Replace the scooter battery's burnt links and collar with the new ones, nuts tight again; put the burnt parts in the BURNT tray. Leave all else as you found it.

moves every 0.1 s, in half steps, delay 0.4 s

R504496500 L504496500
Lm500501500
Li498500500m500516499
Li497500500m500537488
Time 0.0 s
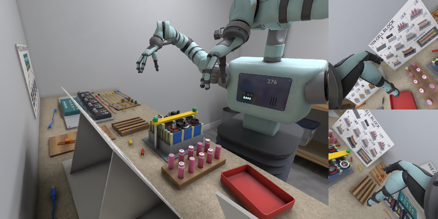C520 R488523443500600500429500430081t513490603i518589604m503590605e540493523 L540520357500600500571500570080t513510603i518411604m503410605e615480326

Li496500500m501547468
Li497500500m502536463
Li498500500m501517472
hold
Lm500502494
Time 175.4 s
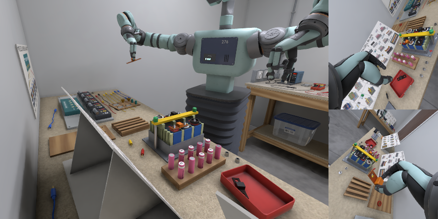C520 R469511459499600499535500406010t513523604i513553605m505537553e466482551 L585516362500600500598500519014t513479605i513442606m506464562e676478390

hold
hold
hold
hold
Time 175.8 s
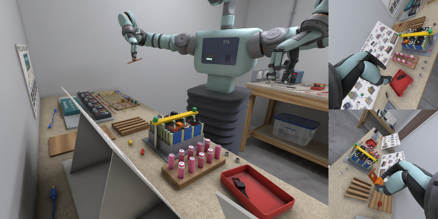C520 R468512458500600500535500406010t513523604i513553605m505537553e465483550 L584516361500600501598500519014t513479605i513442606m506464562e675479390

hold
R496500498 L477508515500510500500t500502500i500498500
L459518537500520500500
L444528556500528500500
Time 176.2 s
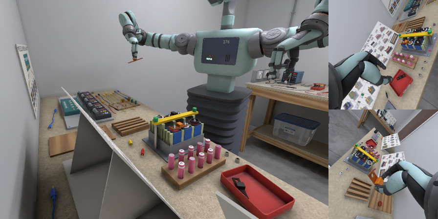C520 R469511459499600499535500406010t513523604i513553605m505537553e466483551 L585516362500600500598500519014t513479605i513442606m506464562e676478390

L432534568500534500500
L425538571500538500500
L421540571500540502500
L421540571500540502500
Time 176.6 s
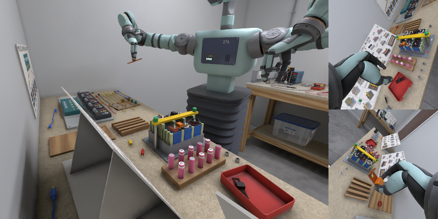C520 R468511459500600500535500406010t513523604i513553605m505537553e465483550 L580518365500600500599500511016t513481605i513441606m506464562e673482387

L421540571500538502500
L423540571500538502500
L425538573500538500500
L425538573500538500500
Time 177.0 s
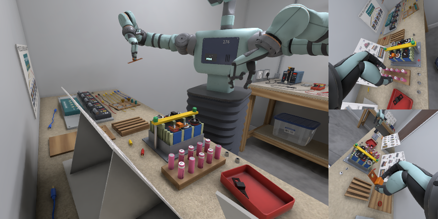C520 R469511459500600500535500406010t513523604i513553605m505537553e466483551 L563527380501600500599499483017t513481605i513440606m506464562e657494378

L423540571500538502500
L422540569500538502500
L424540569500540502500
L426544567500538502500
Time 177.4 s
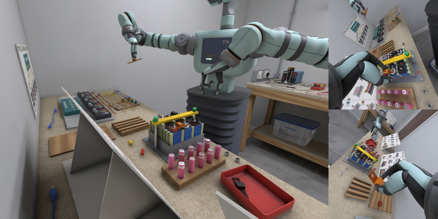C520 R468511459500600500535500406010t513523604i513553605m505537553e466483551 L545537396501600500589499455017t513481605i513440606m506464562e636505374

L434548560500534502500
L461550539500520502500
L487546514500506502500
L500526502
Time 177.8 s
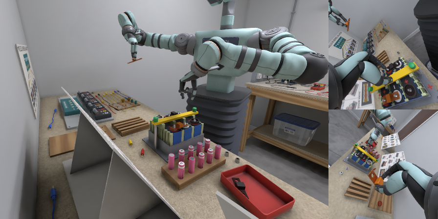C520 R468511459500600500535500406010t513523604i513553605m505537553e466483551 L528547412501600500571499430017t513481605i513440606m506464562e612513378

L504508498
hold
hold
hold
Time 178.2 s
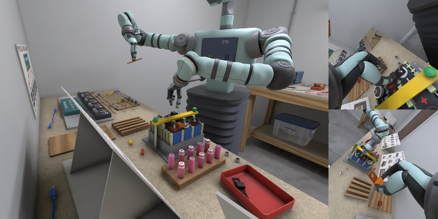C520 R468511459500600500535500406010t513523604i513553605m505537553e466483551 L517558421501600500558499419017t513481605i513440606m506464562e599520385

hold
L504498500
L508498498
hold
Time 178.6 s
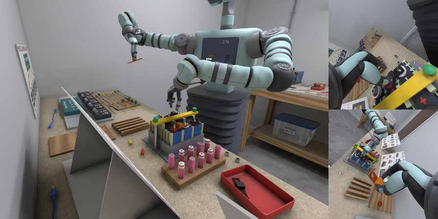C520 R468511459500600500535500406010t513523604i513553605m505537553e466483551 L517560421501600500558500419017t513481605i513440606m506464562e600521386

hold
hold
L502512500
L502526498500502500500
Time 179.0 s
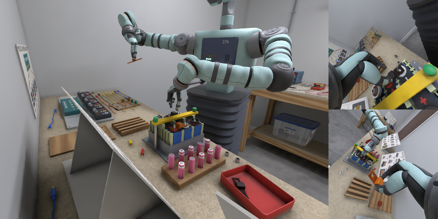C520 R468511459500600500535500406010t513523604i513553605m505537553e466483551 L518560421500600500559500419017t513481605i513440606m506464562e600521385

L502526500
L502520500
L504510500
hold
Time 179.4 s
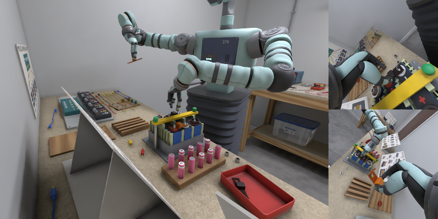C520 R468511459500600500535500406010t513523604i513553605m505537553e466483551 L518561420501600500559500419017t513481605i513440606m506464562e600522386

hold
L502496502t500495500i500504500
Lt500493500i500507500
hold
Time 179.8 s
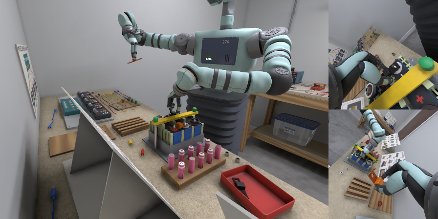C520 R468511459500600500535500406010t513523604i513553605m505537553e466483551 L518566420501600500558500418017t513481605i513440606m506464562e600524387

Lt500498499i500503499
Rt502515496 Lt500493498i501508498m500500499
Lt501486496i502514496m500500497
Lt502483494i503517494
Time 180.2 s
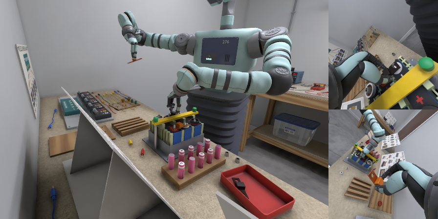C520 R468511459500600500535500406010t513523604i513553605m505537553e466483551 L518566420501600500558500418011t513477605i513444606m506464562e600524387

Lm500500497
Lt502483494i503517494m500500497
Lt501483495
Lm500500497
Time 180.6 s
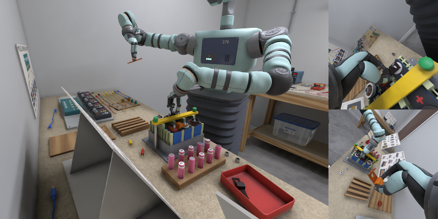C520 R468511459500600500535500406010t513523604i513553605m505537553e466483551 L518566420501600500558500418009t513476605i513446606m506464561e600524387

R508498498
R525512485498496504500 L504494500
R545530470496494508500 L504488500m500500498
R565546458494492510500 L502482500
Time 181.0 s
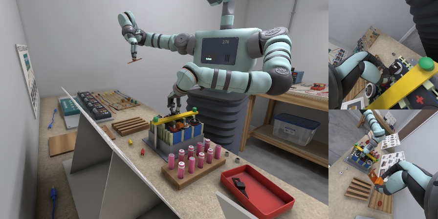C520 R468511459500600500535500406010t513523604i513553605m505537553e466483551 L518566420501600500558500418009t513476604i514446605m506464557e600524387

R580556447492488512500 L502474500
R586562443492488512500 L504456498t502483495m500499498
R586562441492488512500 L510442490500498500500
R588562441492486512500 L528448457500488500500
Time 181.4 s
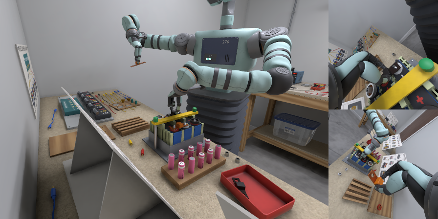C520 R475516454496600498537500407010t513523604i513553605m505537553e464486548 L518565420501600500558500418009t513476604i514446605m506464555e600524387

R588562443493486514500e507580408 L549462424500478502500e565486470
R588560443493488514500 L561480406500474500500
R588562441492488512500 L562492400500474500500
R584566445492488512500 L562498402500474500500
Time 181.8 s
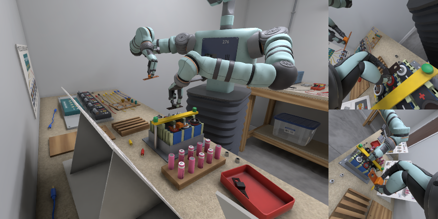C520 R492531441487599492546499411010t513523604i513553605m505537553e460499533 L519555418500600500559500420009t513476604i514446605m506463553e600519384

R574570451492488512500 L561498404500472500500
R547564470494492508500 L559496404500472500500
R520554489 L559496404498474498500
R506532500 L559498406498474498500
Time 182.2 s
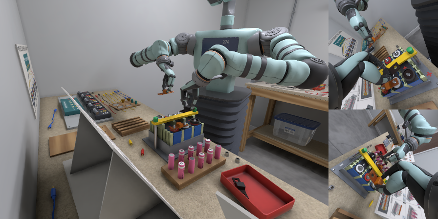C520 R510545427478596485555500416010t513523604i513553605m505537553e463516513 L531552397500600500574500433009t513476604i514446605m506463553e617516378

R502510504 L559498404500472500500
L559496404500472500500
L560498402498472500500
R500498500 L560498402498474500500
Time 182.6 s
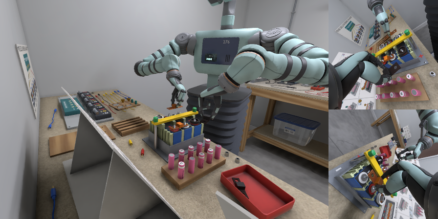C520 R519558421474595481558500419010t513523604i513553605m505537553e471528504 L545552374500600500587500450009t513476604i514446605m506463553e632513376

L559500406498474498500t503482495
L555514410498472498500
L549536420500474500500
L532568449498484500500
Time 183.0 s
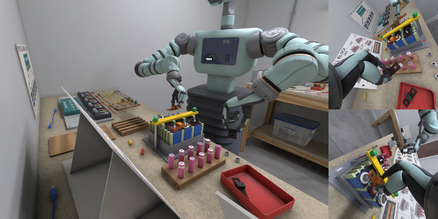C520 R519559421474595481559500419010t513523604i513553605m505537553e471529504 L558552352499600501595501470009t513476604i514446605m506463553e642511377

L513592478
L504584494
L498562504
L498532506
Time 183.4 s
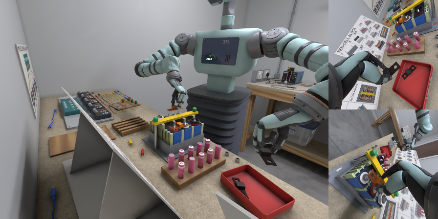C520 R519559421474595481558500419010t513523604i513553605m505537553e471529504 L569558333499600501599501488009t514476605i514446605m506463553e645511377

hold
hold
hold
hold
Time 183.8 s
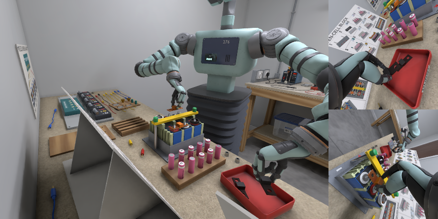C520 R519559421474595481558500419010t513523604i513553605m505537553e471529504 L570575331500600500599500489009t514476605i514446605m506463553e641520380

hold
L496496504
R500496502
L498496504
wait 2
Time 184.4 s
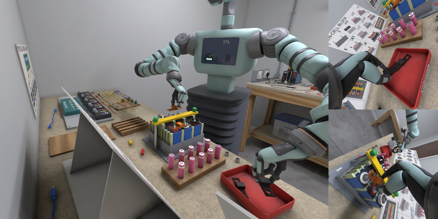C520 R519559421474595481558500419010t513523604i513553605m505537553e471529504 L570576331500600500599500489009t514476605i514446605m506463553e641521380

R496506500496500498500 L496514502
R492514496492500496500 L494532500500502500500
R492512498 L496538502
R496508502496500498500 L498538502
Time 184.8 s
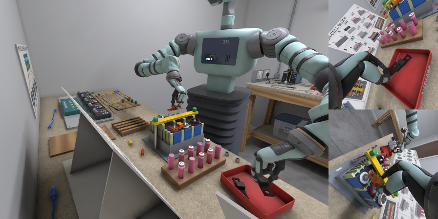C520 R519559421474595481558500419010t513523604i513553605m505537553e471529504 L570576331500600500599500489009t514476605i514446605m506463553e640521380

R500506502 L500534502
R502506502 L500526502
R502506504e506510502 L500520504
R500506504e508510502 L502516504t501487496i501512496
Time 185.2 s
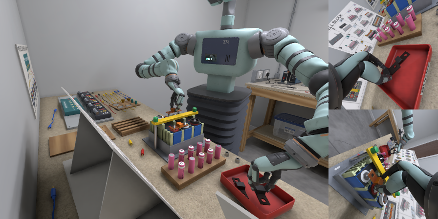C520 R518562420476594478558496419010t513523604i513553605m505537553e472531507 L569583331500600500599500488009t514476605i514446605m506463553e637524381

R500506502 L500508504t500495499i500504499
R500506502t500516495 L500500502t500501500i500499500
R500506504 Li501499500
R500504502 L500496502500502500500t500502500i501499500
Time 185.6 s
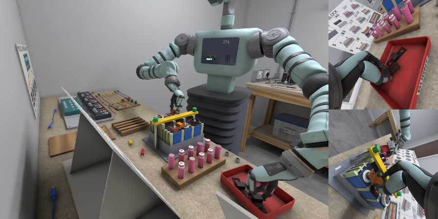C520 R518564420476594477558495419010t513523604i513553605m505537553e473533508 L569590331500600500599500488009t514476605i514446605m506463553e633527382

R500502502 Lt500502500i500498500
L500496502500498500500t500506500i500495500m500500501
L502494502t499505500m500501505
L502490504t499503500i499498500m500500506
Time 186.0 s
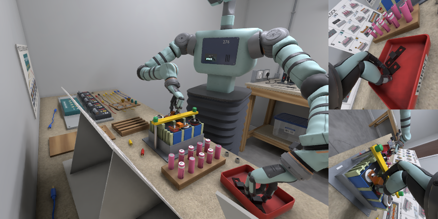C520 R518566420476594477558495419010t512523604i513553605m505537553e474535509 L569591331500600500599500488012t514478605i514444606m506463553e632527382

L500482504
L500480502m499500505
L500486502
Lm500500502
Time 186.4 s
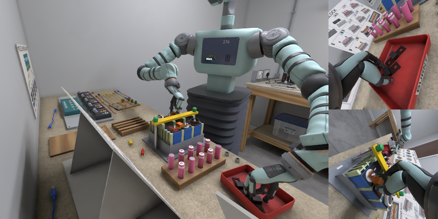C520 R518566420476594477558495419010t512523604i513553605m505537553e474535509 L569590331500600500599500489018t513482605i514439606m506463555e632527382

Lt500499500m500500502
hold
Rt502512497i502489497 L500492504
Rt501504499i501496499 L500470504
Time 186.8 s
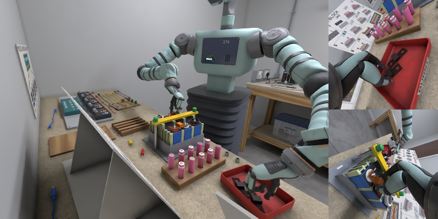C520 R518566420476594477558495419010t512523604i513553605m505537553e474535509 L569588331500600500599500489018t513483605i513439606m505463561e634526382

Rt500499500i500501500 L500442502
Rt500499500i500501500 L500414502
R500498502500502500500t500498500i500501500 L500394504e527448481
Rt500498500i500502500 L496386512
R500496502500498500500t500496500i500503500 L491390524t500502500i500499500
R500494502 L478418555502494500500t500507500i500493500
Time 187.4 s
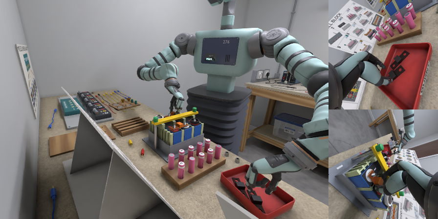C520 R518566420476594477558495419011t512522604i513555605m505537553e474535509 L569582331500600500599500489018t513482605i513439606m505463562e637524381

R500490502t500498500i500503500m500499504 L465448585502490500500t500508500i500492500
R500482504t501500500m500500505 L458474602500488500500
R500472504m500500505 L456490608500488500500
R500458502m500500505 L454498608502488502500
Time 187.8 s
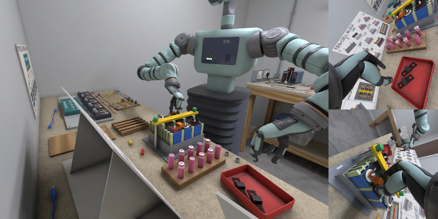C520 R518566420476594477558495419015t512520604i513557605m505537553e474535509 L568558333500600499599500489018t513482605i513439606m505463562e644512378

R492444502500502500500t500497501i500503500m500500502 L454500608502488502500
R456446502502516496500t500492501i500508500m500500502 L454498608502488500500
R416460499502530492500t500491500i500509500m500500502 L454496608502488500500
R394476500502536490500t500493500i500507500 L454496608502488502500
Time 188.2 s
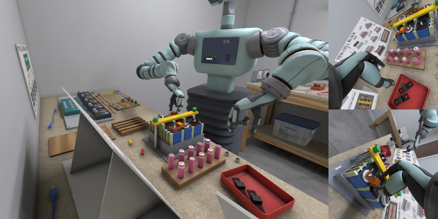C520 R518563420476594477559495419018t512518604i513560605m505537558e473533508 L559552354501600499600499498029t513489605i513432606m505463563e650508378

R386490500502540488500 L454498608500488502500
R384496500500542488500m500500501 L456504606500488500500
R384496500502542490500e493492526 L459512596502488500500
R384496498502542490500 L476526563502492500500
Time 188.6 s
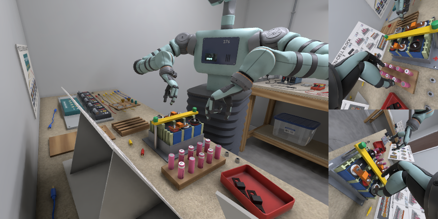C520 R508553420477595481548494413026t512512605i513566606m505537561e468525510 L549552377501600500600499507029t513490605i513432606m505463563e645510377

R384498498502542490500 L491536528
R384496498502542490500 L500526508
R386496498502542490500 L504510502
R386496498502542490500
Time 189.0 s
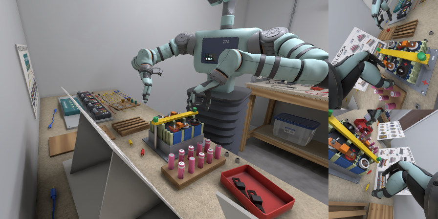C520 R482551420482598489518492402032t512509605i513570606m505537562e465521517 L539554400500600499599500517030t513490605i513431606m505463563e632516377

R384498498502542490500
R384498498502542490500
R386504500502542492500
R400530500502538492500
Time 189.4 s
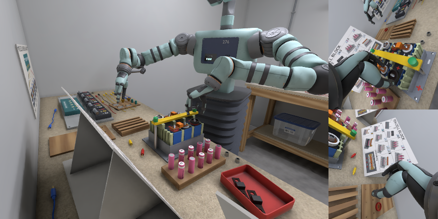C520 R456551420488599495486493401032t512509605i513570606m505537562e464518518 L538559403500600500598500518030t513490605i513431606m505463563e629521379

R418560499502532494500
R454586498502518498500
R486600499
R500586500
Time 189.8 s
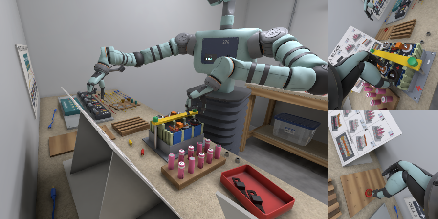C520 R430552420497600499455498411032t512509605i513570606m505537562e463515511 L538559403500600500598500518030t513490605i513431606m505463563e629521379

R504564502
R506534502
R504510500
R504500500
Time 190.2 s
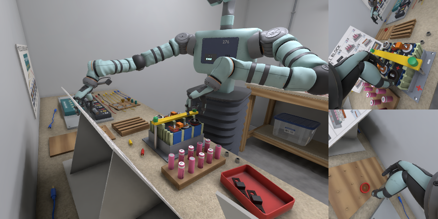C520 R418570420501600500442501419032t512509605i513570606m505537562e467520502 L538559403500600500598500518030t513490605i513431606m505463563e630521379

hold
hold
hold
hold
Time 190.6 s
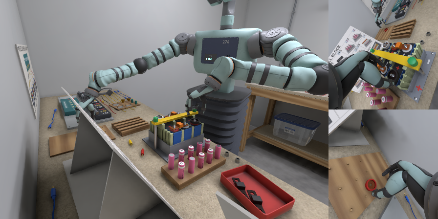C520 R418579420500600500442500418032t512509605i513570606m505537562e469524500 L538559403500600500598500518030t513490605i513431606m505463563e630521379

R504496502 L504498500
hold
R504494502
hold
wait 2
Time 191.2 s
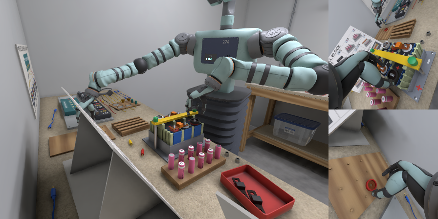C520 R418579420500600500442500418032t512509605i513570606m505537562e469524500 L538560403500600500598500518030t513490605i513431606m505463563e630521379

R502514500498510502500 L502516500
R500530498498520502500 L502532500
R500534498500522500500 L502530500
R500532498500520500500 L502522500t500495500i500503500
R500526500500514500500 L502512502t500493500i500505500
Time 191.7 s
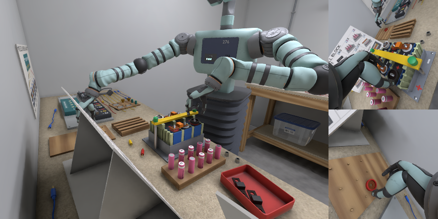C520 R418579420500600500442500418032t512509605i513570606m505537562e469524501 L538560403500600500598500518030t513490605i513431606m505463563e630521379

R502522502t500503500i500498500
R502510502t500508500i500492500 Lt500495500i500505500
R502500502500502502500t500501500i500499500 Lt500499500i500502500
Rt501507499i501493499m500500499 Lt500493499i501508499m500500499
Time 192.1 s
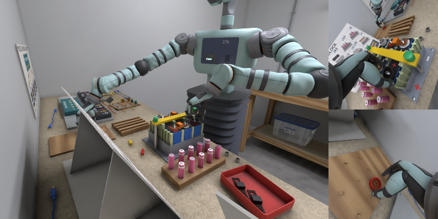C520 R417587419500600500430500428032t512509605i513570606m505537562e472527497 L538566403500600500598499518029t513489605i513432606m505463563e631525381

R504496502500498500500t500503500i500496500m499500500 Lt500487497i501514497m500500497
Rt500504500i500495500m500500501 Lt501483496i502517496
R502496502t500499500i499500500m500500501 Lm500500497
Rt500506499i500494499m500500499 Lt502483496i502517496m500500497
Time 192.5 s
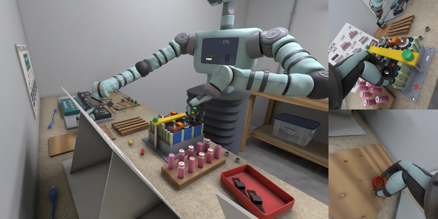C520 R417590419500600500428500430026t512513605i513566606m505537562e473528495 L538567403500600500598500518021t513484605i513436606m505463563e631525381

Rt501512498i501488498m500500497
Rt501516496i502484496 Lm500500497
R502492502t501515497m500500497 L502494500
R502486502t501517496i502484496m500500497 L502488500
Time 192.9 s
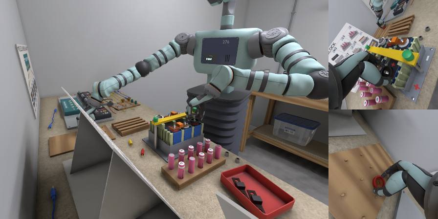C520 R417590419500600500429500430022t513515605i513563606m505536563e473527495 L538567403500600500598500518019t513482605i513438605m505463560e631525381

R504480502 L502482502m500500498
R504474502m500500497 L502474502
R502454502 L502454502
R502432502 L502436502m500499498
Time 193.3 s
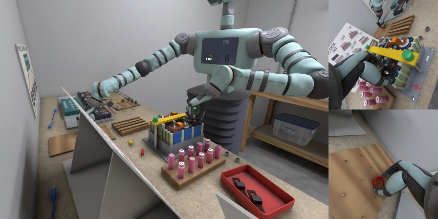C520 R417590419500600500429500430019t513517604i513561605m505537560e473527495 L538567403500600500598500518019t513482605i513438605m505463556e631525381

R504410500m500500498 L502432502
R502390500 L502438502
R502382502 L502462502
R508382506m500501498e476452513
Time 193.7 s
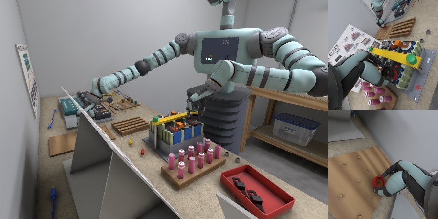C520 R417584419500600500429500430019t512517604i513561605m505537556e471526498 L538560403500600500598500518019t513482605i513438605m505463554e630521379

R529396521500492500500
R549412538500484498500
R570444557500476498500
R587476571502468498500
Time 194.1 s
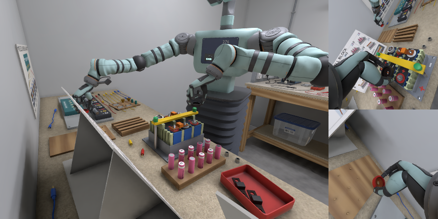C520 R417562419499600500429499430019t512517604i513561605m505537554e467519502 L538549403500600500598500518019t513482605i513438605m505462553e628513376

R593492575502466498500
R593498573500466498500
R593500573500466498500
R593500573502468498500
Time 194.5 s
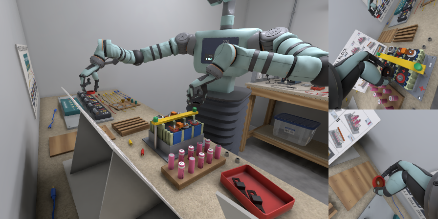C520 R427544427499600499437499422020t512517604i513561605m505538553e462513516 L538549403500600500598500518019t513482605i513438605m505462553e628513376

R593498573502468498500
R589498569502468496500
R574500557502474496500
R554500542500482498500
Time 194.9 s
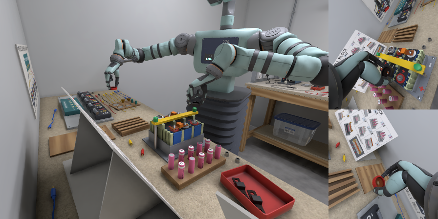C520 R447543443498600499459499409020t512517604i513561605m505538553e463510537 L538549403500600500598500518019t513482605i513438605m505462553e628513376

R529498521500490498500e509492520
hold
R502498500
hold
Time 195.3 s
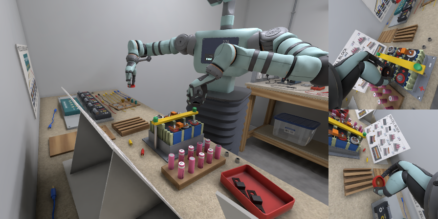C520 R466543457499600500480500402020t512517604i513561605m505538553e467502554 L538549403500600500598500518019t513482605i513438605m505462553e628513376

B500501499
B501507490
B503519474
B505531457
